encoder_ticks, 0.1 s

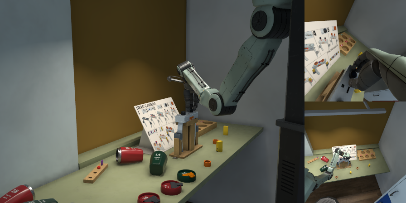R joints 1 33 88 -31 -97 46, 729 -107 1026, 0 0 -100, 53 -85 0, 33, tips 20 30 149, 31 82 150, 8 82 150, -13 48 80. Torso joints 720. Base. Camera -663 826 1327, 89 -44 -16, -44 -90 -1
2063,2423,3045,1700,947,2575,33,20,30,149,31,82,150,8,82,150,-13,48,80,720,0,0,2048

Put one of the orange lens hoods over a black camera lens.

2062,2431,3052,1699,934,2567,33,20,30,149,31,83,149,8,82,150,-13,48,80,720,0,0,2048
